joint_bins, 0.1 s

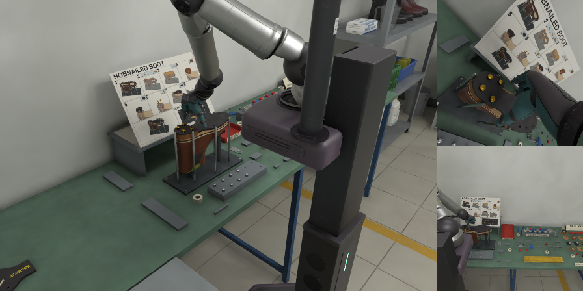R joints -45 59 -44 123 -24 -28 50, 496 14 250, 1 -18 -98, 100 1 1, 66, tips 15 -9 124, 15 100 126, 6 43 75, -10 40 67, -22 39 61. Torso joints 939. Base. Camera -424 847 846, 60 -63 -49, -73 -69 0

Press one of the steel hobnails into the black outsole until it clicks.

127 127 123 141 128 105 118 126 128 129 126 128 127 128 128 128 128 128 128 128 128 128 128 128 128 128 128
